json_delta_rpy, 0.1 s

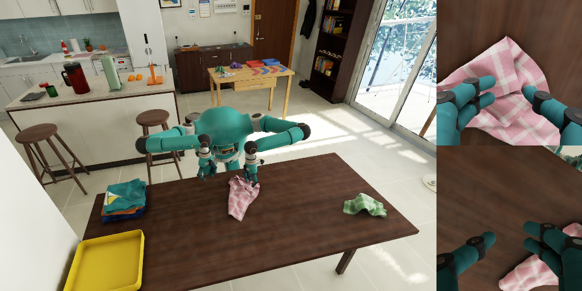R 392 -157 119, 0 -1 -100, -53 85 -1, 33, tips 0 -25 145, 12 25 147, -12 25 147. L 437 78 61, 4 2 -100, 98 19 5, 34, tips 0 26 145, 12 -25 147, -12 -25 147. Base. Camera 1296 -240 959, -81 14 -58, 20 98 -5

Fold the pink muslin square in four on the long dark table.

{"right": {"position": {"x": -2.1, "y": 0.4, "z": -1.0}, "rotation": {"roll": 0.0, "pitch": 0.0, "yaw": 3.5}}, "left": {"position": {"x": -2.2, "y": -0.7, "z": 0.0}, "rotation": {"roll": 0.0, "pitch": 0.1, "yaw": -3.7}}}
